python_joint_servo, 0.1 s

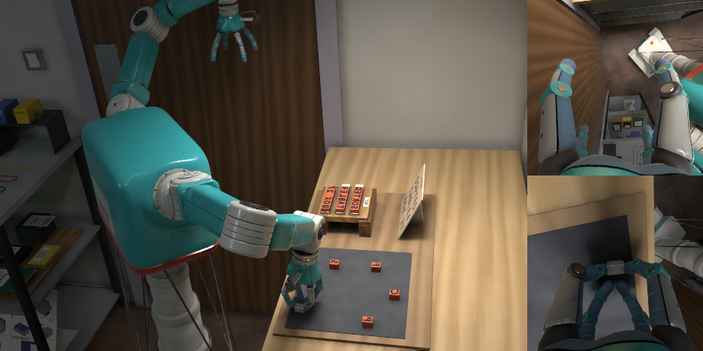R joints 88 111 -117 138 -93 62 136, 224 -429 30, -12 3 -99, 10 99 2, 18, tips 0 -21 123, 24 0 123, 0 10 118, -12 0 118. L joints 126 72 -88 85 -56 111 -47, 419 301 419, 0 0 -100, 0 -100 0, 126, tips 0 73 123, 73 0 123, 0 -73 123, -73 0 123. Torso joints 445. Base. Camera -295 -1533 1092, 33 80 -50, 89 -44 -11
right.servo_j([1.539, 1.931, -2.045, 2.411, -1.629, 1.075, 2.371])
right.gripper.move(0.018)
right.move_thumb(0.000, -0.021, 0.123)
right.move_index(0.024, 0.000, 0.123)
right.move_middle(0.000, 0.010, 0.118)
right.move_ring(-0.012, 0.000, 0.118)
left.servo_j([2.204, 1.255, -1.531, 1.482, -0.971, 1.933, -0.815])
left.gripper.move(0.126)
left.move_thumb(0.000, 0.073, 0.123)
left.move_index(0.073, 0.000, 0.123)
left.move_middle(0.000, -0.073, 0.123)
left.move_ring(-0.073, 0.000, 0.123)
torso.move(0.445)
base.move(0.000, 0.000, 0.000)

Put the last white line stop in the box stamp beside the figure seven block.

right.gripper.move(0.003)
right.move_thumb(0.000, -0.013, 0.119)
right.move_index(0.012, 0.000, 0.118)
right.move_ring(-0.011, 0.000, 0.118)
